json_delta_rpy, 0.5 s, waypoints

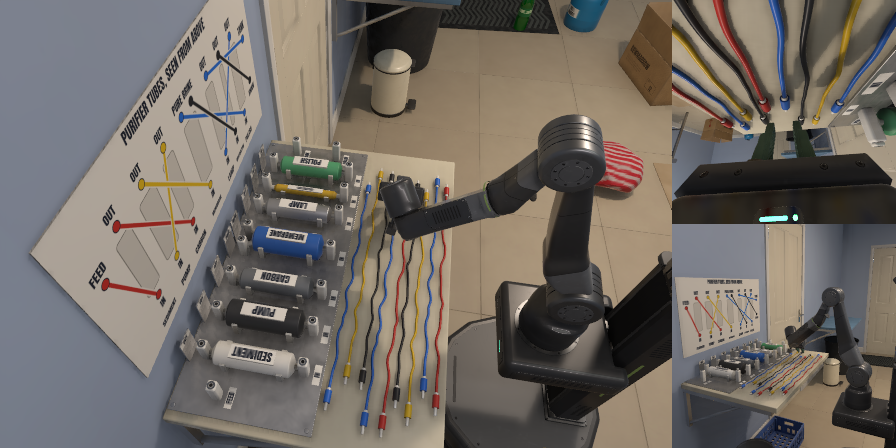R 484 -233 55, -3 -70 -71, 100 -4 0, 25. Base. Camera 512 620 999, 11 -60 -79, -99 -17 0

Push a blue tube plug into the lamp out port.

{"arm": {"position": {"x": 1.4, "y": 0.9, "z": -35.3}, "rotation": {"roll": 0.0, "pitch": 0.1, "yaw": 0.5}}, "base": {"forward": 0.1, "left": 0.0, "turn_left": 0.0}}
